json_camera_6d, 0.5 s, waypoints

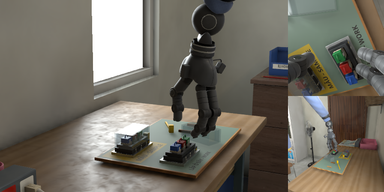R 115 66 1140, -14 93 33, 52 35 -78, 71, tips 0 -47 176, 15 46 178, -15 47 178. Camera 406, 0 -98 -21
{"arm": {"position": [0.115, 0.066, 1.140], "rotation": [0.843, -0.066, 0.534, 0.520, 0.353, -0.778], "gripper": 0.071, "thumb": [0.000, -0.047, 0.176], "index": [0.015, 0.046, 0.178], "middle": [-0.015, 0.047, 0.178]}}

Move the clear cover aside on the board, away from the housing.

{"arm": {"position": [0.150, 0.059, 1.172], "rotation": [0.956, 0.291, 0.030, -0.111, 0.457, -0.883], "gripper": 0.072, "thumb": [0.000, -0.048, 0.176], "index": [0.015, 0.047, 0.178], "middle": [-0.015, 0.048, 0.178]}}
